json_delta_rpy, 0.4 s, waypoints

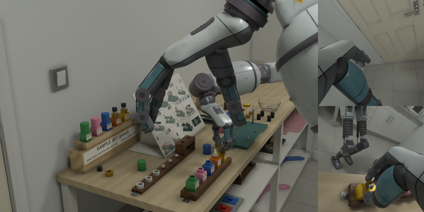R 542 -460 88, 1 0 -100, -53 85 0, 25, tips 22 34 154, 34 80 155, 9 80 155. L 699 398 517, 0 0 -100, -100 0 0, 119, tips 21 14 152, 30 -130 154, 6 -130 154. Base. Camera 731 994 733, 4 -95 -31, -100 -3 -3

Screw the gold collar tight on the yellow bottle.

{"right": {"position": {"x": -0.9, "y": -1.2, "z": -0.5}, "rotation": {"roll": -0.4, "pitch": 0.3, "yaw": -21.3}, "grip": 0.06, "thumb": {"thumb_x": 1.6, "thumb_y": 19.5, "thumb_z": -5.8}, "index": {"index_x": -2.3, "index_y": -9.2, "index_z": -3.3}, "middle": {"middle_x": -1.0, "middle_y": -7.3, "middle_z": -4.1}}, "left": {"position": {"x": -0.5, "y": -0.3, "z": 0.4}}, "base": {"forward": 0.0, "left": -0.1, "turn_left": 0.0}}
